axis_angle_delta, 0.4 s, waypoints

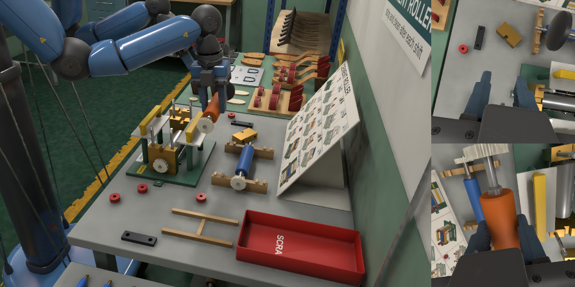R 552 34 1045, 11 0 -99, -99 0 -11, 39. L 448 241 1065, 56 0 -83, 0 -100 0, 34. Base. Camera 745 -787 1467, -18 82 -54, 97 24 3

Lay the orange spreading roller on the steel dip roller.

right position: -10.5 0.0 -2.5; rotation: 0.01 1.00 0.01 4.7; gripper: 2.6
left position: 0.0 0.0 0.0
base: 0.0 0.0 0.0
